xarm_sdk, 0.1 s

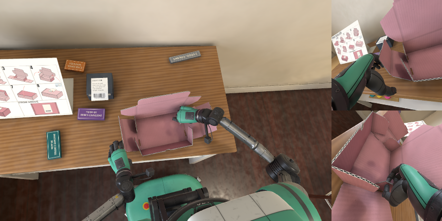R 469 -85 36, 27 -2 -96, 25 97 5, 0, tips 17 37 105, 19 52 106, 7 46 60, -10 43 56, -22 42 51. L 361 203 65, 33 -16 -93, -92 -29 -27, 74, tips 15 -2 124, 21 -92 125, 4 -91 125, -13 -92 122, -27 -93 108. Base. Camera 203 191 1105, 28 -19 -94, -23 -97 13
right.set_servo_cartesian([469.3, -85.3, 36.3, 177.1, 15.3, 164.4])
right.set_gripper_position(0)
right.move_thumb(17.3, 37.1, 104.9)
right.move_index(19.4, 51.7, 105.8)
right.move_middle(6.5, 45.8, 60.1)
right.move_ring(-10.0, 43.3, 55.7)
right.move_little(-21.7, 41.9, 50.9)
left.set_servo_cartesian([361.2, 202.8, 65.5, -163.7, -14.0, -76.6])
left.set_gripper_position(659)
left.move_thumb(14.9, -2.1, 124.2)
left.move_index(21.3, -91.8, 125.2)
left.move_middle(4.2, -91.3, 124.8)
left.move_ring(-12.6, -92.1, 121.5)
left.move_little(-27.5, -92.7, 108.0)
base.move(0.0, 0.0, 0.0)

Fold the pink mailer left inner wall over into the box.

right.set_servo_cartesian([466.6, -88.0, 16.0, 177.6, 14.1, 164.7])
right.move_thumb(20.7, 56.9, 93.5)
right.move_index(23.4, 35.2, 94.4)
right.move_middle(6.6, 44.7, 62.8)
right.move_ring(-10.1, 43.6, 55.6)
right.move_little(-21.3, 41.9, 50.9)
left.set_servo_cartesian([360.1, 187.1, 63.6, -159.2, -13.1, -70.2])
left.set_gripper_position(657)
left.move_thumb(14.9, -2.4, 124.2)
left.move_middle(4.2, -90.8, 124.9)
left.move_ring(-12.5, -91.6, 121.6)
left.move_little(-27.7, -94.1, 107.8)
